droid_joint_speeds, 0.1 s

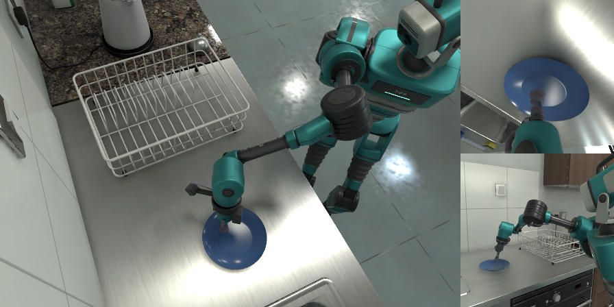R joints 131 -13 127 89 83 61 11, 567 -314 42, 25 10 -96, -96 -12 -26, 0. Torso joints 439. Camera 856 -259 906, -50 -12 -86, -35 94 7

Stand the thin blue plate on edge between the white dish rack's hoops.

[-0.43, 0.28, -0.27, -1.01, -0.63, 0.57, 0.83, 1.00, 0.000]
